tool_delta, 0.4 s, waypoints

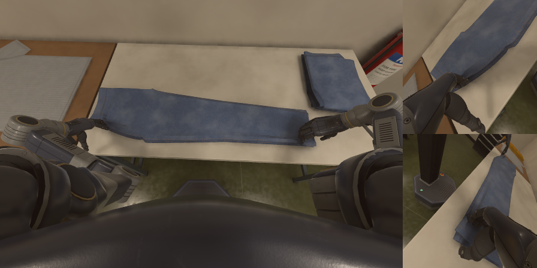R 480 607 246, 17 99 -1, -99 17 4, 63, tips 15 8 124, 21 86 126, 4 85 125, -12 86 122, -28 88 109. L -453 605 249, -6 99 -14, -38 -15 -91, 96, tips 15 12 123, 21 -106 124, 4 -106 125, -13 -107 122, -28 -104 102. Base. Head 0 66. Camera 1458, 0 91 41, 100 0 0

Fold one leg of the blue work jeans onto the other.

R492478472500500500501t500500500i500500500m500500500r500500500l500500500 L499520475500500500500t500500500i500500500m500501501r500500500l500500500 B500500500
